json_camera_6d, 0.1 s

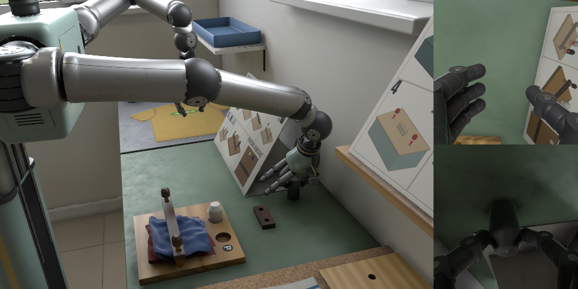R 227 114 1152, -10 69 72, -97 8 -21, 31, tips 0 -26 144, 23 93 138, 0 23 145, -23 93 137. L -86 -124 1365, 5 90 43, 97 -15 19, 46, tips 0 33 145, 23 -31 146, 0 -31 146, -23 -31 147. Base. Camera 662, -6 -90 -43
{"right": {"position": [0.227, 0.114, 1.152], "rotation": [0.207, 0.723, -0.659, -0.974, 0.085, -0.212], "gripper": 0.031, "thumb": [0.000, -0.026, 0.144], "index": [0.023, 0.093, 0.138], "middle": [0.000, 0.023, 0.145], "ring": [-0.023, 0.093, 0.137]}, "left": {"position": [-0.086, -0.124, 1.365], "rotation": [-0.238, -0.403, 0.884, 0.970, -0.150, 0.193], "gripper": 0.046, "thumb": [0.000, 0.033, 0.145], "index": [0.023, -0.031, 0.146], "middle": [0.000, -0.031, 0.146], "ring": [-0.023, -0.031, 0.147]}, "base": [0.000, 0.000, 0.000]}

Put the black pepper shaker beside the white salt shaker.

{"right": {"position": [0.225, 0.103, 1.140], "rotation": [0.206, 0.723, -0.659, -0.974, 0.085, -0.212], "gripper": 0.016, "thumb": [0.000, -0.006, 0.137], "index": [0.023, 0.088, 0.140], "middle": [0.000, -0.005, 0.134], "ring": [-0.023, 0.090, 0.140]}, "left": {"position": [-0.086, -0.124, 1.364], "rotation": [-0.238, -0.403, 0.883, 0.970, -0.150, 0.193], "gripper": 0.045, "thumb": [0.000, 0.032, 0.145], "index": [0.023, -0.030, 0.146], "middle": [0.000, -0.031, 0.146], "ring": [-0.023, -0.031, 0.147]}, "base": [0.000, 0.000, 0.000]}
